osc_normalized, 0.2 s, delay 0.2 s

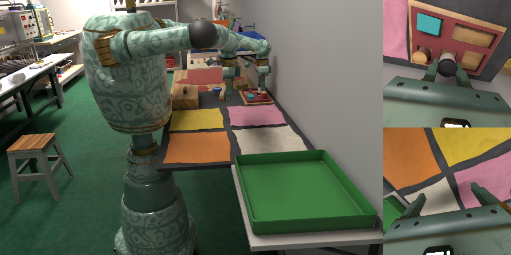R 411 19 170, 0 0 -100, 0 100 0, 110. L 553 438 67, 0 0 -100, -20 98 0, 39. Base. Camera 503 -1197 583, -19 89 -42, 98 18 -7

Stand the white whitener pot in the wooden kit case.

[0.000, 0.000, 0.000, 0.000, 0.000, 0.000, -1.00, -0.004, -0.004, -0.044, 0.000, 0.000, 0.000, 0.36, 0.000, 0.000, 0.000]
